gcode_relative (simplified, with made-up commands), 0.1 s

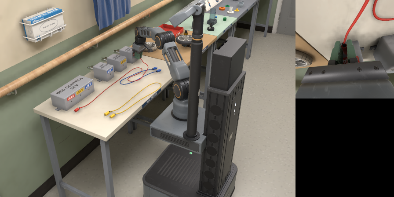R 577 -315 49, 17 0 -99, 2 100 1, 15. Base. Camera -596 1438 1052, 45 -71 -54, -85 -52 -2

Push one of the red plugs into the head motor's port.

G91 G1 X0.0 Y0.0 Z0.0 A0.0 B0.0 C0.0 S29.6
M100 (base) -0.3 0.0 0.0
